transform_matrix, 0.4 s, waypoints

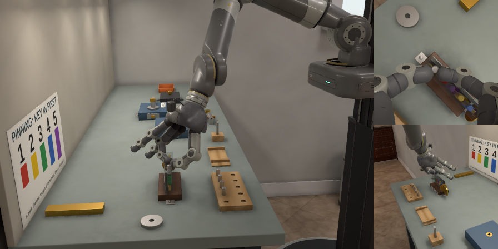R 710 299 93, 46 29 -84, 62 -78 7, 4, tips 0 -16 158, 30 114 166, 0 12 160, -30 111 168. Base. Camera 791 1256 504, -13 -95 -30, -99 14 -3
matrix: 0.634 0.621 0.461 0.710 0.550 -0.781 0.295 0.299 0.544 0.067 -0.837 0.093; gripper: 0.004; thumb: 0.000 -0.016 0.158; index: 0.030 0.114 0.166; middle: 0.000 0.012 0.160; ring: -0.030 0.111 0.168
base: 0.000 0.000 0.000

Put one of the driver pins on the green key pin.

matrix: 0.634 0.620 0.462 0.710 0.549 -0.782 0.295 0.300 0.544 0.067 -0.836 0.095; gripper: 0.002; thumb: 0.000 -0.015 0.158; middle: 0.000 0.010 0.160; ring: -0.030 0.110 0.168
